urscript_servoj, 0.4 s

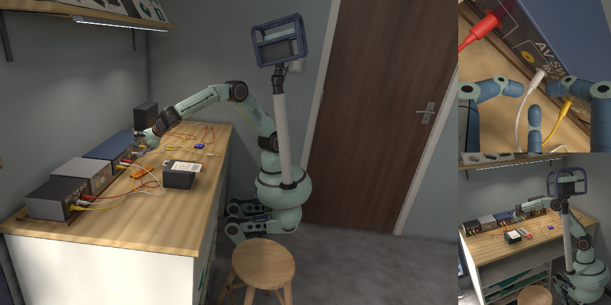R joints -39 25 77 -54 50 138, 626 299 54, 64 -15 -75, 18 -92 34, 30, tips 0 -23 132, 20 11 133, -20 11 133. Torso joints 18. Base. Camera 155 1435 569, 4 -92 -39, -99 -7 7
servoj([-0.6760, 0.4288, 1.3398, -0.9388, 0.8786, 2.4023])
rq_move(201)
set_thumb([0.000, -0.023, 0.132])
set_index([0.020, 0.011, 0.133])
set_middle([-0.020, 0.011, 0.133])
set_torso([0.018])
set_base([0.000, 0.000, 0.0000])

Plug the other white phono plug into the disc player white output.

servoj([-0.5709, 0.1842, 1.6317, -0.5622, 0.6085, 1.7171])
rq_move(203)
set_thumb([0.000, -0.023, 0.133])
set_index([0.019, 0.011, 0.133])
set_middle([-0.020, 0.012, 0.132])
set_base([0.000, 0.000, -0.0004])
